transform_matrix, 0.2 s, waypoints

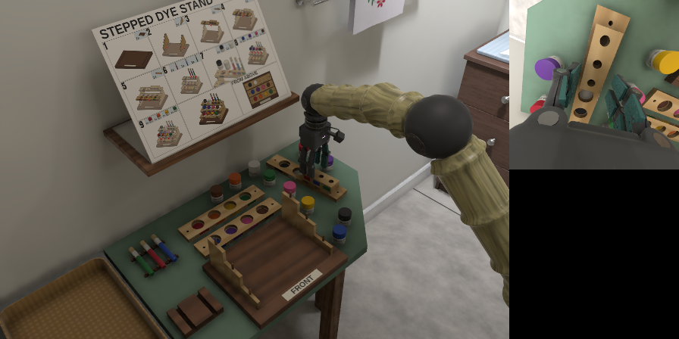R 761 -515 72, 0 0 -100, 21 98 0, 55. Base. Camera 315 522 976, 42 -65 -63, -86 -51 -4
matrix: -0.979 0.205 0.002 0.761 0.205 0.979 0.004 -0.515 -0.001 0.004 -1.000 0.072; gripper: 0.055
base: 0.000 0.000 0.000

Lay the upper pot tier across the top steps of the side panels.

matrix: -0.979 0.204 0.002 0.761 0.204 0.979 0.004 -0.515 -0.001 0.004 -1.000 0.058
